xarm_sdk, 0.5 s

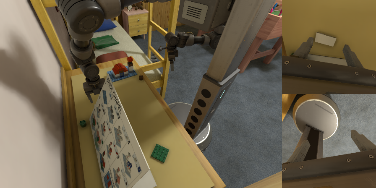R 231 16 21, -11 -14 -98, 67 -74 3, 110. L 236 628 64, 0 0 -100, -32 -95 0, 79. Base. Camera -339 788 665, 54 -43 -72, -64 -77 -1
right.set_servo_cartesian([230.6, 16.1, 20.7, 178.5, 10.3, 42.1])
right.set_gripper_position(850)
left.set_servo_cartesian([236.5, 628.3, 64.4, 179.8, 0.0, -18.7])
left.set_gripper_position(613)
base.move(0.0, 0.0, 0.0)

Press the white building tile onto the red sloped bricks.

right.set_servo_cartesian([230.5, 16.0, 20.6, 178.5, 10.3, 42.1])
left.set_servo_cartesian([231.4, 639.6, 50.7, 179.9, 0.0, -22.5])
left.set_gripper_position(636)
base.move(0.1, 0.0, 0.0)
